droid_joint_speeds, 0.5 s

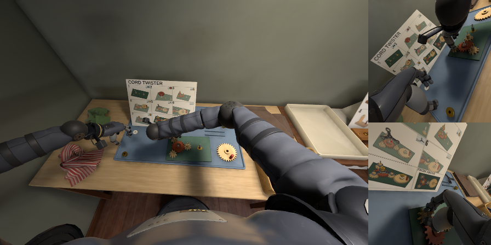R joints 71 -1 -109 78 47 -96 139, 505 10 60, 2 -1 -100, 65 -76 2, 8, tips 15 34 124, 24 55 125, 6 59 125, -10 43 56, -22 42 51. L joints 66 72 -90 115 67 -36 9, 470 258 145, 0 0 -100, -77 64 0, 42, tips 15 -18 124, 24 -75 126, 6 -75 125, -10 -40 66, -21 -39 60. Torso joints 787. Camera 124 -9 691, 60 -7 -79, -12 -99 0

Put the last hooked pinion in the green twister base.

[-0.02, 0.00, -0.01, -0.02, -0.01, 0.02, 0.00, 0.95, -0.001, -0.014, 0.005, 0.002, 0.007, 0.002, 0.000, 0.009, 0.002, 0.000, 0.000, 0.000, 0.000, 0.000, 0.000, 0.00, 0.00, 0.00, 0.00, 0.00, 0.00, 0.00, 0.57, 0.000, 0.000, 0.000, 0.000, 0.000, 0.000, 0.000, 0.000, 0.000, 0.000, 0.000, 0.000, 0.000, 0.000, 0.000, 0.000]
